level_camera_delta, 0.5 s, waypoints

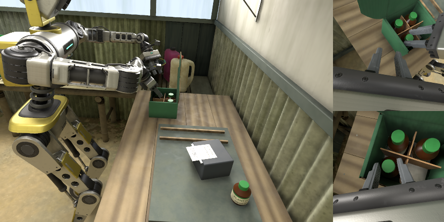R -18 502 1002, 53 81 26, 44 0 -90, 38. L -28 429 1123, 46 74 -49, -72 0 -69, 29. Base. Camera 581, 3 52 85, 100 -5 0

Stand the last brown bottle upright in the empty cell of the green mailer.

R486440454500505499500 B500500500
